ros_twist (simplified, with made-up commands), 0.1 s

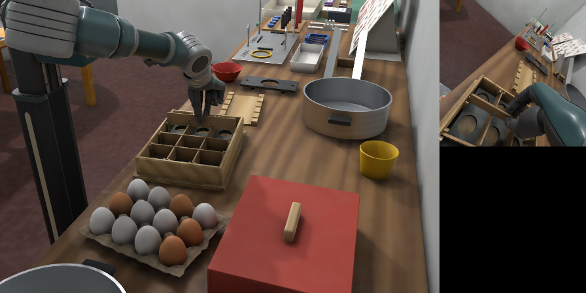R 399 -36 77, 0 0 -100, -2 100 0, 0, tips 15 38 124, 24 51 125, 7 53 125, -10 43 56, -22 42 51. Base. Camera 747 -964 566, -27 82 -50, 95 31 0

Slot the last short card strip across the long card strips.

twist: {linear: {x: 0.007, y: -0.004, z: -0.070}, angular: {x: 0.00, y: 0.00, z: 0.00}}
gripper: {position: 0.001}
thumb: {thumb_x: 0.000, thumb_y: 0.000, thumb_z: 0.000}
index: {index_x: 0.000, index_y: 0.000, index_z: 0.000}
middle: {middle_x: 0.000, middle_y: 0.000, middle_z: 0.000}
ring: {ring_x: 0.000, ring_y: 0.000, ring_z: 0.000}
little: {little_x: 0.000, little_y: 0.000, little_z: 0.000}
cmd_vel: {linear: {x: 0.000, y: 0.000}, angular: {z: 0.00}}
